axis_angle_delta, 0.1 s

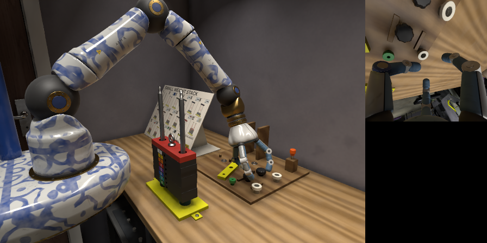R 545 -188 79, 1 -46 -89, 2 -89 46, 57, tips 0 -20 132, 39 22 147, -39 23 147. Base. Camera 21 -615 431, 52 81 -28, 84 -54 -3

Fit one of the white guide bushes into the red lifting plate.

position: 0.3 0.1 -1.3; gripper: 5.7; thumb: 0.0 0.0 0.1; index: -0.1 0.0 0.0; middle: 0.0 0.0 0.0
